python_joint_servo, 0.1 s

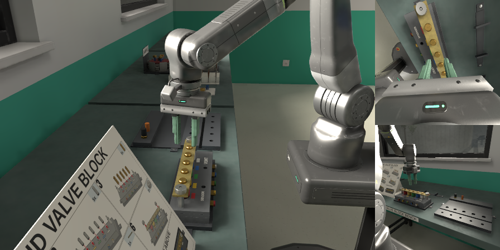R joints -32 30 89 0 60 135, 487 189 969, 1 1 -100, 97 -23 0, 32. Torso joints 432. Base. Camera 413 902 1316, 9 -91 -40, -100 -9 -1
arm.servo_j([-0.554, 0.517, 1.560, 0.004, 1.055, 2.352])
arm.gripper.move(0.032)
torso.move(0.432)
base.move(0.000, 0.000, 0.000)

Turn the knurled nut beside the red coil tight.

arm.servo_j([-0.460, 0.486, 1.618, -0.005, 1.030, 2.210])
